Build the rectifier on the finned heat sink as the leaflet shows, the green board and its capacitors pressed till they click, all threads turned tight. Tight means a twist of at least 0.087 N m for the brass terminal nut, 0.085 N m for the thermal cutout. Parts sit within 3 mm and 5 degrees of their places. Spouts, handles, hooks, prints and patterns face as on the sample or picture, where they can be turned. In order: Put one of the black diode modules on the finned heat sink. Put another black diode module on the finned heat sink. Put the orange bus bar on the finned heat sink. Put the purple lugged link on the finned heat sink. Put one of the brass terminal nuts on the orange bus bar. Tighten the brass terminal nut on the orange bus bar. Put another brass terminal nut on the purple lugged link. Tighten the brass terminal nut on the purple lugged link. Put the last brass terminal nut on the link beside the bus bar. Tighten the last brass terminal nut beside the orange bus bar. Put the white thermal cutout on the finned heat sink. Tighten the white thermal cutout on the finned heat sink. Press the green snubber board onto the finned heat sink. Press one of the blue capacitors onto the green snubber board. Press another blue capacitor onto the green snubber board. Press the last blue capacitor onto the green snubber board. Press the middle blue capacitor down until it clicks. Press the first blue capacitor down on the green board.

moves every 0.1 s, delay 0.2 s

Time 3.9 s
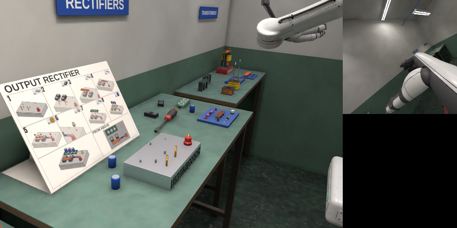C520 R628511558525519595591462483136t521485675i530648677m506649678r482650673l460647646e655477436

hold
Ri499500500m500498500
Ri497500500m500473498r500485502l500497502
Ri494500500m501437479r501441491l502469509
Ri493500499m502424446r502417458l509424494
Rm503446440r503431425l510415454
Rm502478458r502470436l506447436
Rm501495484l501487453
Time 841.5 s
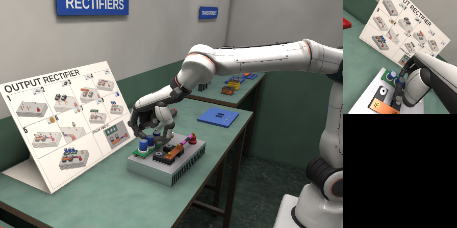C520 R489598451500600500411500546013t524542654i525588657m509564589r485561579l469559572e624530446

Rt500501500i500502500m500497511r500499507l501498505
Rm500499510r500499505l501497508
Rm499501507r500500503
R501498501r500501505l500500502
R502494501m500501502r500501505l501500503
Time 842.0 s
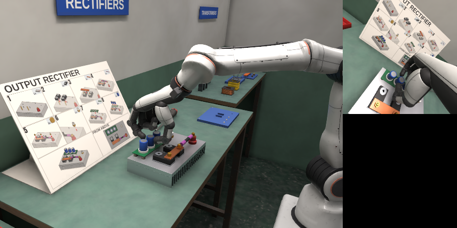C520 R489598451500600500411500546015t524540654i524592656m509561601r486559586l469557579e624530446

R502490501r500500503l501500502
R502488501m500500501r500499502
R501489501r500499502l501499501
R502492500r500499502
R501495500
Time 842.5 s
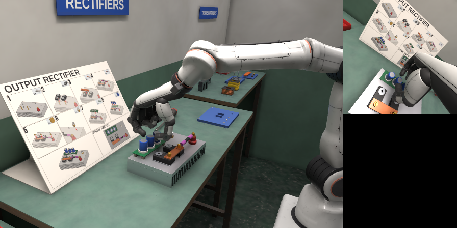C520 R489595451500600500411500546016t524540654i525593657m509562605r486558592l470556584e624530446

hold
R501498501
hold
hold
R501499501t500505501i500494500
R500498501i500495500
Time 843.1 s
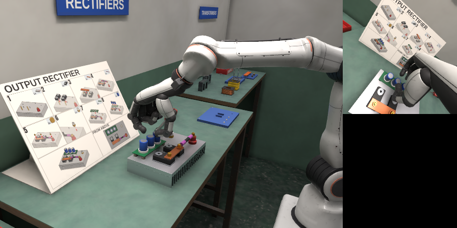C520 R489593451500600500411500546016t524540654i525593657m509562605r486557594l470555585e624529446

R500499501t500504500i501495500
Rt500502500i501494500
R501501501t500502500
R501501500t500502500i500494500
R501502500t500503500i500494500
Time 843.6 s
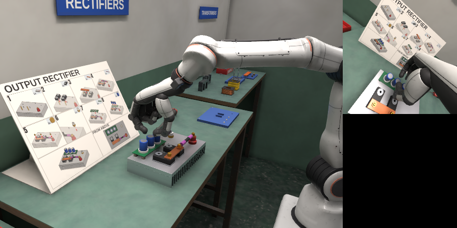C520 R489593451500600500411500546006t524546655i526585657m509562605r486557594l470555585e624530446

R501503500t500504500i501494500
R501505501t500504500i501494500
R502507501t500504500i501494500
R503511500t500504499
R503515500t500504500
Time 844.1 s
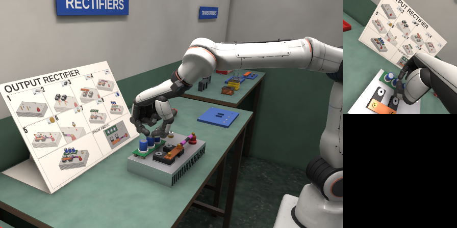C520 R489594451500600500411500546000t524551655i527576656m509562605r486557594l470555585e624530446

R503520500
R503524500t500503501
R503527500i499500502
R503529500
R503530500
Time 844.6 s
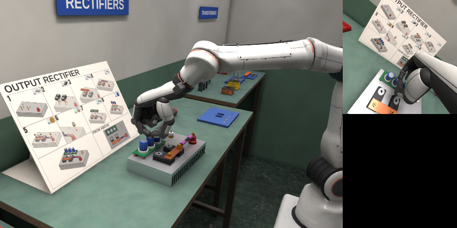C520 R489595451498600500411498546000t524554653i527574655m509562605r486557594l470555585e625529447

R503531501
Rt501497502
Rt502506499i501495499m500500498r500500498l500501498
Rt503515494i503487494m500500495r500500496l501500496
R503530500t504523490i504481489r500500496l501501496
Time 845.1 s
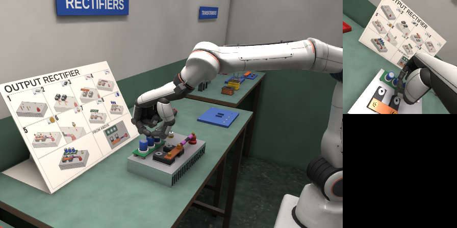C520 R489596451497600499411497546000t524554652i527574653m509562605r486557594l470555585e626529447

Ri503484492m500500495r500500496l501501496
Rm500500496r500500496l501501496
R501527501t504520493m500500496r500500496
R501522501m500500496r500501496l500501497
R500517500m500500496r499501496l500501497
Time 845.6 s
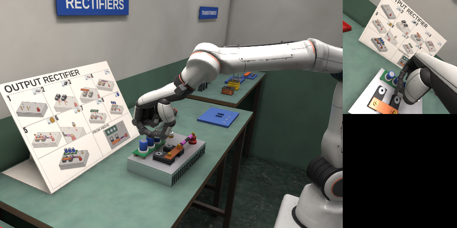C520 R490596451497600499411498546000t524556650i528571651m509562598r486557587l470556578e626529447

R499510501m500500496r499501496l500501497
R499503501t504520491m500500496r499501497l500501497
R499498501t504521491i503484491m500501496r500502497l500501498
R499494500m500501498r500501499
R499491500t503511494i502492494m500500503r500500502l501500502
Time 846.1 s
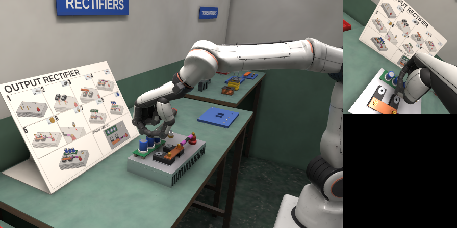C520 R490595451500600500411500546000t524557652i528571653m509562591r486558581l469558573e625530447

R501491501t501494500i499510500m500499510r500499505l501498507
R501494501t500482502i496522503m500500508r500498512l501498506
R501497501t499481503i495522503m500500509l501498508
R501498500i497514502m500500508l500499506
Rr500500503l500499503
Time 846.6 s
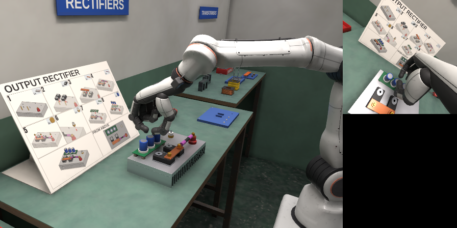C520 R489592451500600500411500546007t525547654i526587656m509563599r486557589l470557579e624530447

Rt500498500i499501500r500500501l500500502
hold
R501500501
R501503500
R500507500500501500500
R500510500
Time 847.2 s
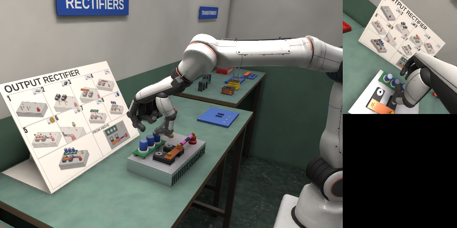C520 R489592451500600500411500546020t524537655i524596656m509562606r486557594l470556585e624530446

R501510500
R501508500
R501507500
R501506501
R501503501
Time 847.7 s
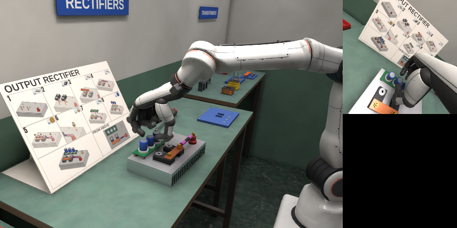C520 R489597451501600500412501547020t524537655i524596656m509562606r486557594l470556585e624530446

R501501501
hold
hold
Rt500504500i500498500
Rt501506500i501495500
hold
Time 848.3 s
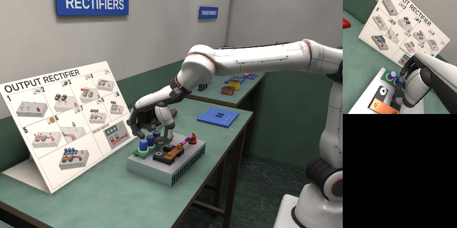C520 R489599451501600500412500547020t524537655i524596656m509562606r486557594l470556585e624530446

Ri500495500
Rt500501500i500495500
Rt500501500
Rt500502500i501495500
Rt500499500i500499500
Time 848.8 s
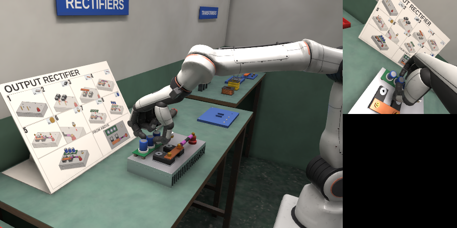C520 R489599451501600500412500547011t525543655i525589656m509562606r486557594l470556585e624530446

Rt500501499i500498499m500500498r500500499l500500499
Rt500503498i500496498m500499495r500500496l501500496
hold
Rt500505499i501495498m500500495r500500496l501501496
Rm500500495r500500496l501501496
Ri501495498r500500496
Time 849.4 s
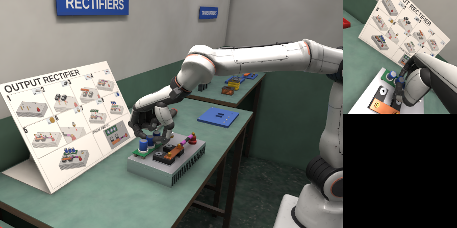C520 R489599451501600500412501547008t525544654i525586656m509561601r486557590l470556581e624530446

Rm500500496r500501496l500501497
Rm500500496r500501496l500501497
R501498500m500500496r499501496l500501497
R501497500m500500496r499501496l500501497
hold
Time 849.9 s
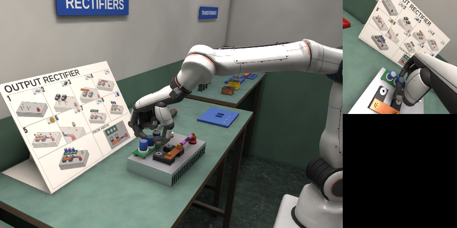C520 R489599451501600500412501547008t524545654i525586656m509562594r486557584l470558576e624530446

R501497501t501505498m500501497r500502498l500501498
hold
Ri501494498m500502499r500502499
hold
Rr499502499
hold
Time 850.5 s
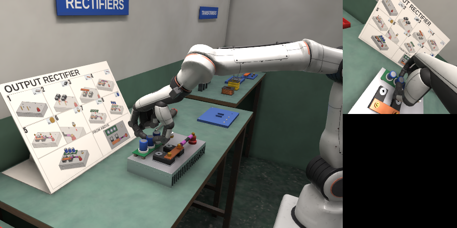C520 R489598451501600500412501547009t525545655i525586657m509564589r486560580l469559572e624530446

R501499500
R501500500t500504499i500496498
Rt500501499i500499499
Rt500499500i500501500r500499500
Rt500499500i500501500
Rt500498500i500502500
Rt500497500i500502500r500501500
Rt500494500i499507500m500499502r500500502l500499502
Ri499507500m500499508r500499502
Ri499505499m500497511r500498508l501497507
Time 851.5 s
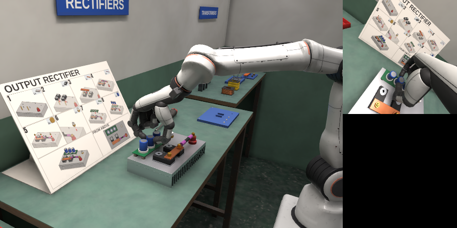C520 R489598451501600500412500547014t524541655i525589657m509564589r486560580l469559572e624530446

Rt500499500m499498510r500498506l501499504
Rm499500507l502497505
Rm500501504r500500503l501498504
Rm500501503r500500503l501498504
Rr500500503
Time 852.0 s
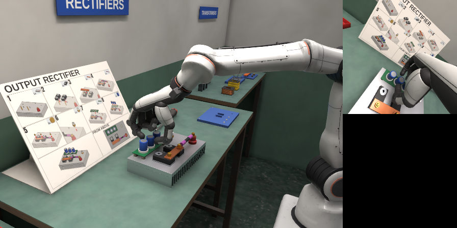C520 R489599451501600500412500547020t524537655i524595656m509561603r486558588l470555580e624530446

Rr500500503l500500502
Rr500500503l500501502
hold
hold
R503499503
R505499506
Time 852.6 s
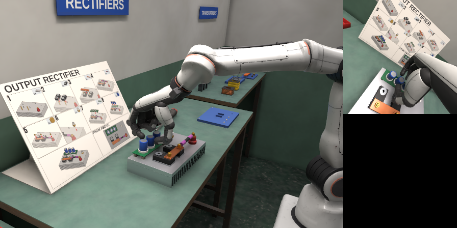C520 R489599451501600500412500547020t524537655i524596656m509562605r486558593l469555584e624530446

R506499510
R507500511
R507500511
R507499510500499501500
R506499509
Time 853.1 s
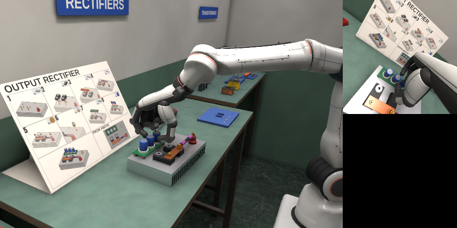C520 R491599455501600500412501547020t524537655i524596656m509562605r486558593l469555584e626529447

R505499507
R503499505
R502499503
hold
R501499501
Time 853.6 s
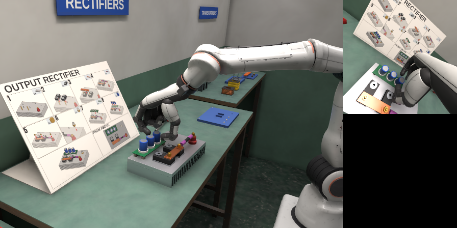C520 R493599458500600500411500546020t524537655i524596656m509562605r486558593l469555584e629529447

Rt500503500i500497500
Rt500505500i501495500
hold
Rt500503500i501495500
Ri500495500
Rt500502500i500495500
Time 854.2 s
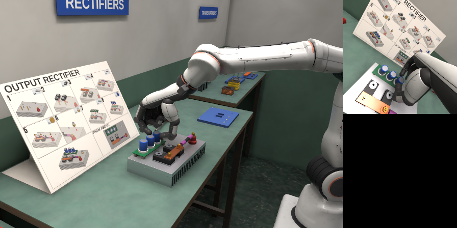C520 R493599459500600500411500546014t524542655i525591656m509562605r486558593l469555584e629529447

Rt500503500i500495500
Rt500498500i501495500
Rt500500499i500499499
Rt500502498i500498498m500500499r500500499l501500499
Rt500506498i500496497m500500495r500500496l501501496
Ri501495498
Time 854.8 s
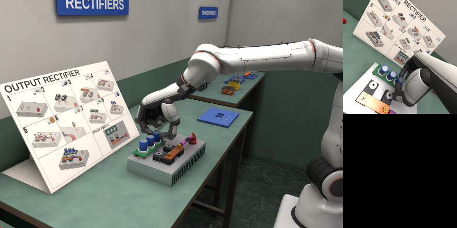C520 R493599459500600500411500546010t524542654i525586657m509562605r486558593l470555584e629529447

Ri501495498m500500495r500500496l501501496
Rm500500496r500500496l501501496
Rt501505499i501495498m500500496r500501496
Rm500500496r500501496l500501497
Rm500500496r500501496l500501497
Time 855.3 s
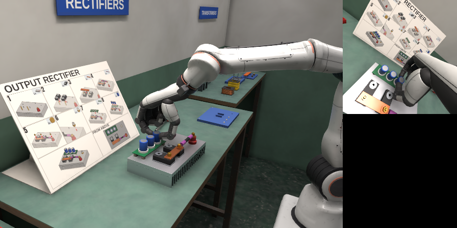C520 R493599459500600500411500546008t524544654i525585656m509562598r486558587l470557578e629529447

Rm500500496r499501496l500501497
R501498500t500505498m500500496r499501496l500501497
R501497500
Rm500501497r500502498l500501498
hold
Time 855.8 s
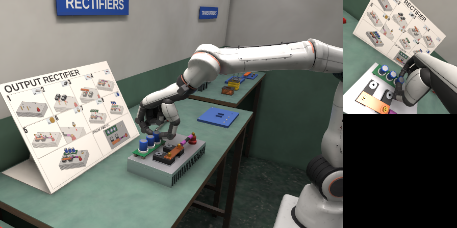C520 R493599459500600500411500546008t525544654i526585656m509562591r486559581l469559573e629529447

R501497501500500500500
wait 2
R501499500
R501500500t500504499i500496499m500501500
Rt500501500i500499500m500501500
Rt500499500i500501500m500499500
Rt500499500m500499500
Rt500498500i500502500
Rt500497500i500502500
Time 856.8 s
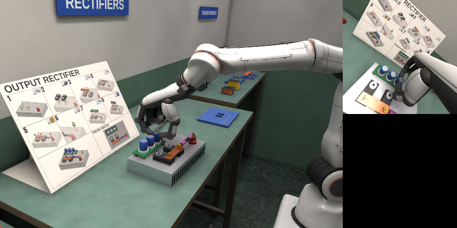C520 R493598458500600500411500546010t524543655i525587657m509563589r486561580l469559572e629529447

Rt500494500i499507500m500500503r500499502l500499502
Ri499508500m500499508r500496505
Rm500498510r500497509l501497507
Rt500499500m500499510r500500506l501499504
Rm500500508r500500504l501498507
Rr500500503l501499506
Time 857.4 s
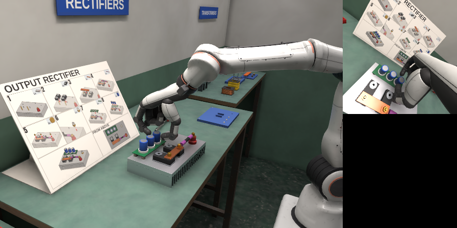C520 R493599458500600500411500546020t524537655i524595657m509561596r486557585l469558575e629529447

Rt500501500m500501503
Rr500500503
Rr500500503l500500501
hold
hold
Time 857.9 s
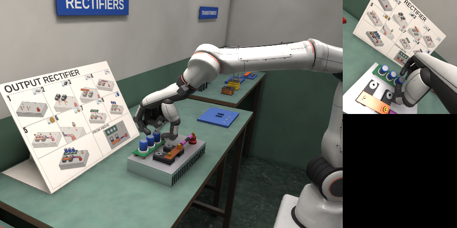C520 R493599458500600500411500546020t524537655i524596657m509562605r486557592l470556584e629529447

R501495501
R501490501t499497500i499502499
R501485500t499496500i499503499
R502481500
R504473499
R508465497i500501500
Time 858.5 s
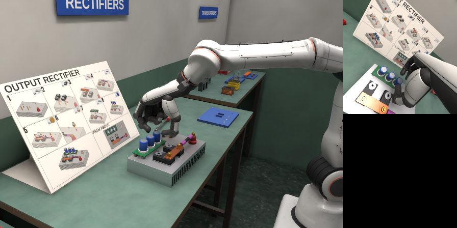C520 R493595459500600500411500546023t524535655i524598656m509562605r486557593l470556584e629529447

R516460492
R525460487
R532466484
R534476483
R530486485
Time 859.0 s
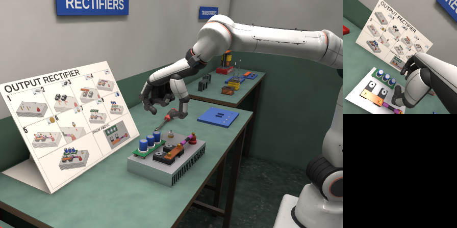C520 R499577455499600500411499546026t523533655i524600656m509562605r486557593l470556584e634529447

R524492488
R519497491
R515500493
R511502495
R507502496
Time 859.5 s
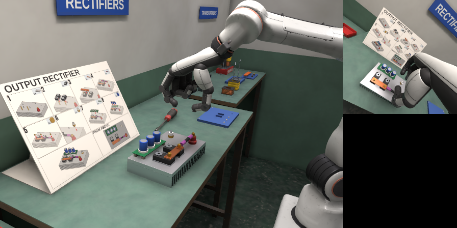C520 R514569448499600500411499546026t523533655i524600656m509562605r486557593l470556584e646530448

R505502498
R504503499
hold
hold
hold
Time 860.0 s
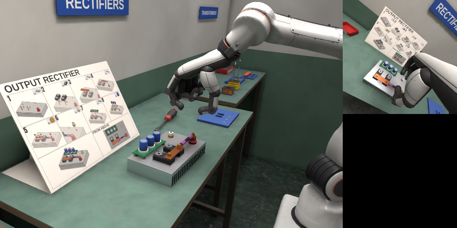C520 R518571446500600500411500546026t523533655i524600656m509562605r486557593l470556584e650530449

hold
hold
hold
hold
hold
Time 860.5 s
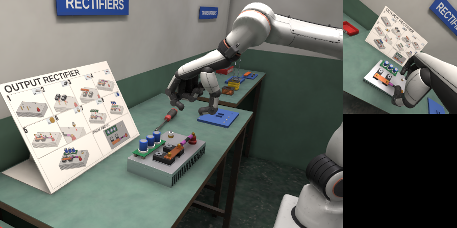C520 R518571446500600500411500546026t523533655i524600656m509562605r486557593l470556584e650530449

hold
hold
hold
hold
hold
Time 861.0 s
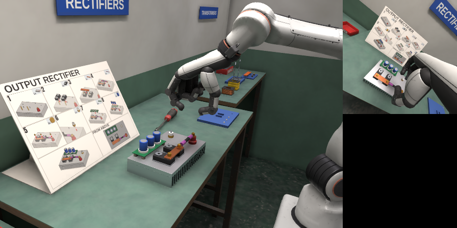C520 R518571446500600500411500546026t523533655i524600656m509562605r486557593l470556584e650530449

done
